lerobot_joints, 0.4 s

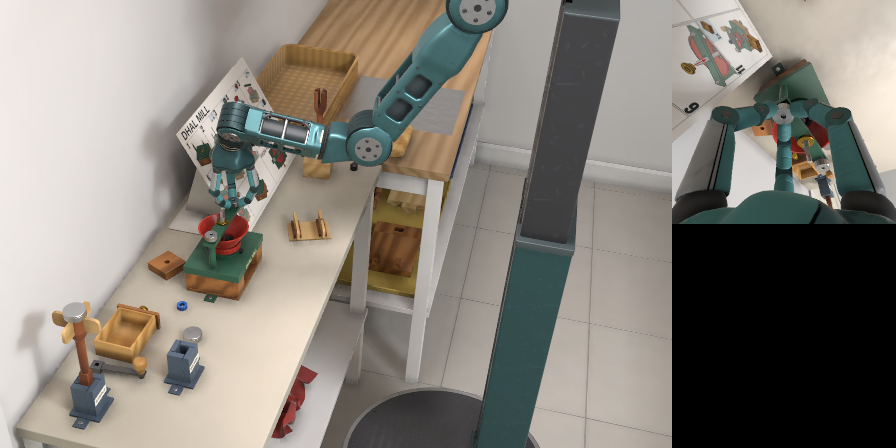R joints -10 24 78 -38 -87 -111, 539 15 157, 0 0 -100, -47 88 0, 18, tips 0 -18 151, 14 8 151, -15 9 151. Torso joints 837. Base. Camera -31 1494 1229, 18 -79 -58, -97 -25 4
{"j1.pos": -10.2, "j2.pos": 23.5, "j3.pos": 77.5, "j4.pos": -37.8, "j5.pos": -87.3, "j6.pos": -110.6, "grip.pos": 12, "thumb_x.pos": 0.0, "thumb_y.pos": -17.7, "thumb_z.pos": 151.2, "index_x.pos": 14.3, "index_y.pos": 8.2, "index_z.pos": 150.8, "middle_x.pos": -15.0, "middle_y.pos": 8.7, "middle_z.pos": 150.6, "t1.pos": 836.6, "forward.pos": 0.0, "left.pos": 0.0, "turn_left.pos": 0.0}

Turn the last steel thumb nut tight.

{"j1.pos": -10.2, "j2.pos": 23.7, "j3.pos": 77.2, "j4.pos": -37.8, "j5.pos": -87.6, "j6.pos": -110.2, "grip.pos": 11, "thumb_x.pos": 0.0, "thumb_y.pos": -19.0, "thumb_z.pos": 151.3, "index_x.pos": 15.0, "index_y.pos": 8.4, "index_z.pos": 151.4, "middle_x.pos": -15.7, "middle_y.pos": 8.8, "middle_z.pos": 151.3, "t1.pos": 836.6, "forward.pos": 0.0, "left.pos": 0.0, "turn_left.pos": 0.0}
